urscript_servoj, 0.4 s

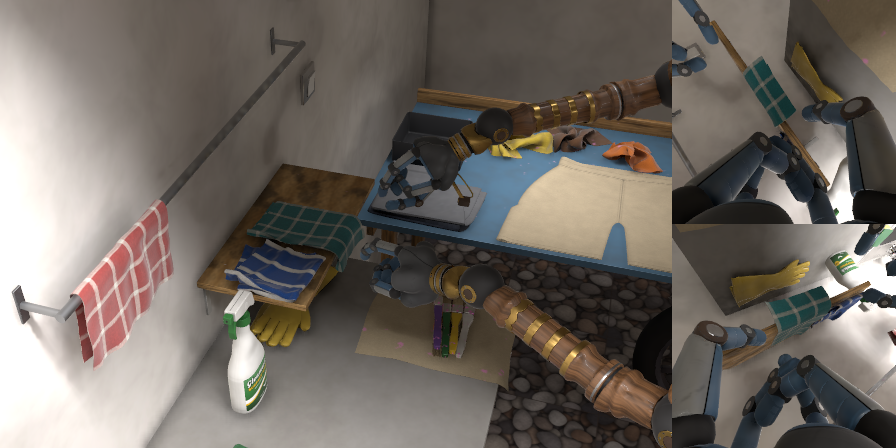R joints 92 54 -116 113 46 -23 -10, 683 -282 1167, 75 45 -48, 30 41 86, 29, tips 0 -47 176, -26 0 110, 0 2 173, 17 0 141. L joints -13 -9 -17 107 -10 -29 23, 647 -86 1118, 84 -41 -35, -42 -9 -90, 55, tips 0 47 176, -27 0 110, 0 -27 179, 14 0 140. Torso joints 670. Base. Camera 279 1205 2206, 26 -76 -59, -95 -32 -1
servoj([1.6116, 0.9431, -2.0202, 1.9759, 0.7974, -0.4078, -0.1713]) # right
rq_move(217) # right
set_thumb([0.000, -0.047, 0.176]) # right
set_index([-0.026, 0.000, 0.110]) # right
set_middle([0.000, 0.002, 0.173]) # right
set_ring([0.017, 0.000, 0.141]) # right
servoj([-0.2324, -0.1591, -0.2909, 1.8679, -0.1680, -0.5026, 0.3975]) # left
rq_move(183) # left
set_thumb([0.000, 0.047, 0.176]) # left
set_index([-0.027, 0.000, 0.110]) # left
set_middle([0.000, -0.027, 0.179]) # left
set_ring([0.014, 0.000, 0.140]) # left
set_torso([0.670])
set_base([0.000, 0.000, 0.0000])

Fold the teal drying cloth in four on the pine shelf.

servoj([1.6776, 0.9278, -2.1277, 1.9204, 0.8487, -0.2169, -0.1982]) # right
set_index([-0.025, 0.000, 0.113]) # right
set_ring([0.024, 0.000, 0.131]) # right
servoj([-0.2825, -0.1661, -0.2307, 1.8480, -0.0796, -0.4435, 0.1865]) # left
set_index([-0.026, 0.000, 0.114]) # left
set_ring([0.021, 0.000, 0.129]) # left
set_base([0.000, 0.000, -0.0001])
